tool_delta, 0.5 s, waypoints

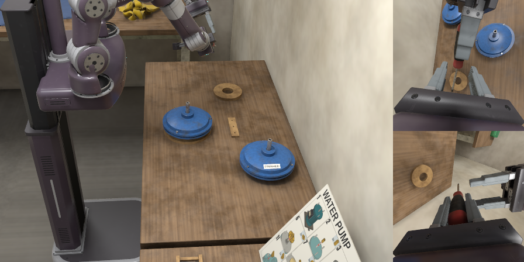R 59 785 1553, 23 49 84, -37 -75 55, 31. L 54 768 1604, 39 78 -50, -90 44 -1, 48. Base. Camera 1080, 1 61 79, 100 -2 0

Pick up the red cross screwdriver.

R512496495509508464470 L486522508506494477500 B500500500
